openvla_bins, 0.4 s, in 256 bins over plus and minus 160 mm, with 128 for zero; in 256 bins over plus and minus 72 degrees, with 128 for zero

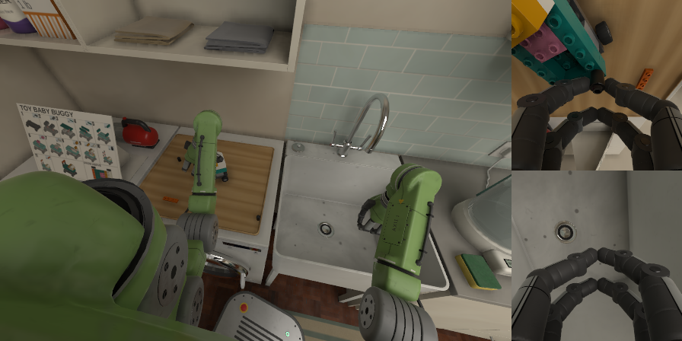R 382 187 650, -1 63 77, -31 73 -61, 0, tips 18 -5 146, 18 8 146, -18 7 146, -18 -6 146. L -254 -8 744, -45 52 73, -19 74 -64, 11, tips 18 14 146, 18 -13 146, -18 -5 146, -18 7 146. Base. Camera 684, 1 -63 -77

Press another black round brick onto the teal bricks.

128 128 128 128 128 128 0 128 128 128 128 128 128 128 128 128 128 128 128 128 128 128 128 128 128 43 128 134 128 128 122 128 128 122 128 128 135 128 128 128 128
